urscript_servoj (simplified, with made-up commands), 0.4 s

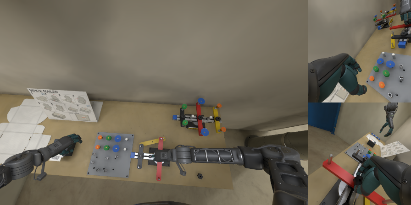R joints 32 48 -99 119 30 -33 -1, 181 -41 986, -4 1 -100, 7 100 1, 27, tips 14 26 124, 24 67 125, 6 68 125, -10 43 56. L joints 30 108 -87 120 -8 9 68, 271 450 1098, 1 1 -100, -80 60 0, 45, tips 15 -17 124, 21 -77 126, 4 -77 125, -12 -77 122. Torso joints 655. Base. Camera 219 -3 1796, 40 -2 -92, -5 -100 0
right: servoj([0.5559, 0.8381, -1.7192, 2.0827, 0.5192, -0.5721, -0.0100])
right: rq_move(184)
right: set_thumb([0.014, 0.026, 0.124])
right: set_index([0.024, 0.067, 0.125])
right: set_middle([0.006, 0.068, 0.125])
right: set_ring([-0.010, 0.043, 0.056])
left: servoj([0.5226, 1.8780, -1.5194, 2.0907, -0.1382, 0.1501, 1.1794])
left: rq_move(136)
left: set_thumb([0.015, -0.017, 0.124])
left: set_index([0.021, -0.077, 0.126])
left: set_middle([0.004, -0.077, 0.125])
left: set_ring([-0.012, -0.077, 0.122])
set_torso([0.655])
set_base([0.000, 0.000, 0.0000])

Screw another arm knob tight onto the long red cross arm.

right: servoj([-0.0248, 0.8105, -1.2969, 2.1451, -0.2168, -0.7806, 0.7028])
right: rq_move(224)
right: set_thumb([0.018, 0.042, 0.120])
right: set_index([0.023, 0.062, 0.124])
right: set_middle([0.006, 0.061, 0.123])
right: set_ring([-0.010, 0.043, 0.055])
left: servoj([0.5223, 1.8786, -1.5195, 2.0917, -0.1384, 0.1494, 1.1793])
left: rq_move(135)
set_base([0.000, 0.000, 0.0002])
